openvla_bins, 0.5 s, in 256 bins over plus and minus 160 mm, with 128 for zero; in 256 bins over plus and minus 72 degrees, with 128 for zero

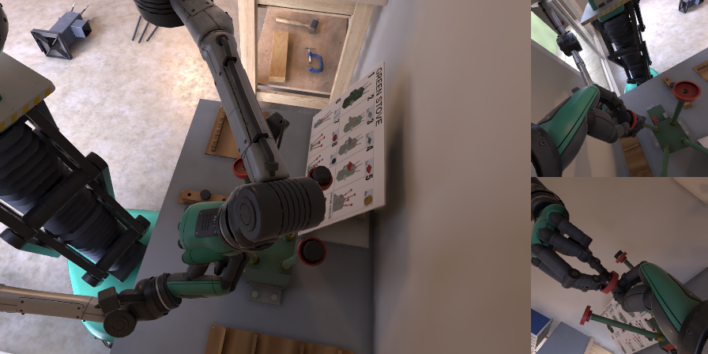R -49 94 562, 48 -84 27, 87 40 -30, 0, tips 17 47 122, 23 53 125, 6 44 122, -10 43 56, -22 42 51. L -61 88 502, 14 40 90, 98 4 -17, 20, tips 17 -29 124, 25 -64 125, 6 -64 125, -10 -42 56, -22 -42 51. Base. Camera 883, 2 -49 -87

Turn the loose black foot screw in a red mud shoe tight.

128 128 128 128 128 128 0 128 128 128 128 128 128 128 128 128 128 128 128 128 128 128 130 127 128 129 130 137 12 126 131 130 129 127 128 128 127 129 128 128 128 128 128 128 128 128 128
